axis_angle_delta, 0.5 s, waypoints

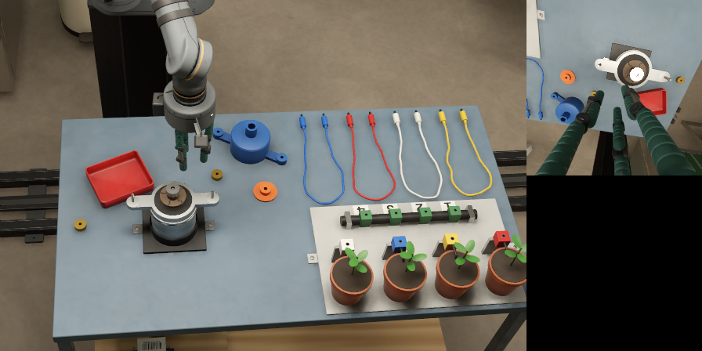R 582 127 209, 0 1 -100, 82 -57 -1, 39. Camera 1650 99 1634, -58 10 -81, 7 99 7

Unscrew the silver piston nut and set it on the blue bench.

position: 4.6 -3.8 -1.2; rotation: -0.01 0.00 -1.00 36.5; gripper: 3.9
